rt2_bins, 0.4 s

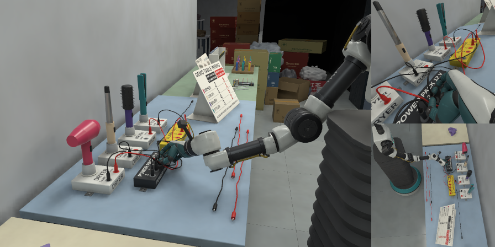R 673 -237 851, 77 15 -62, 19 -98 -1, 1, tips 18 34 106, 19 56 109, 7 44 63, -10 41 57, -22 41 51. Base. Camera 525 800 1379, 4 -94 -34, -100 -5 0

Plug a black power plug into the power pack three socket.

0 128 128 126 128 128 128 255 129 136 123 129 122 120 128 129 128 128 129 128 128 129 127 128 128 128
